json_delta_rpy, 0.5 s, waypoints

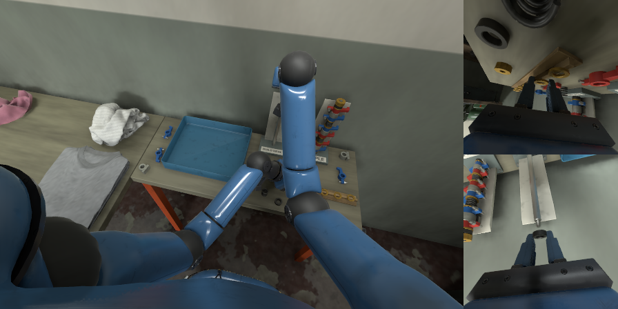R 693 -22 318, 71 -1 -71, 1 100 0, 25. L 527 -128 29, 24 -67 -70, 94 33 0, 26. Base. Camera 100 17 756, 56 13 -82, 23 -97 0

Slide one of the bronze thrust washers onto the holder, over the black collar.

{"right": {"position": {"x": 0.8, "y": -0.2, "z": -38.4}, "grip": 0.18}, "left": {"position": {"x": -0.2, "y": 39.1, "z": 53.5}, "rotation": {"roll": 0.4, "pitch": 0.0, "yaw": 5.0}, "grip": 0.18}}
